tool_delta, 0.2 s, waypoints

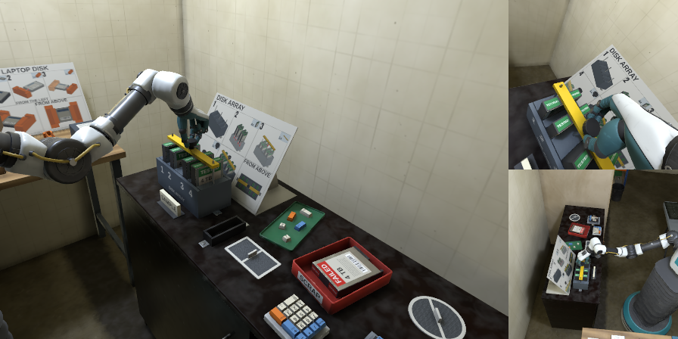R -175 442 960, 0 100 0, 37 0 93, 28, tips 15 27 124, 24 69 125, 6 70 125, -10 40 63, -21 39 57. Base. Camera 638, 3 48 87, 100 -6 0

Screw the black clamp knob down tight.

R500500500500500557485t502518495i498488497m500489497r500500497l501500498 B500500500
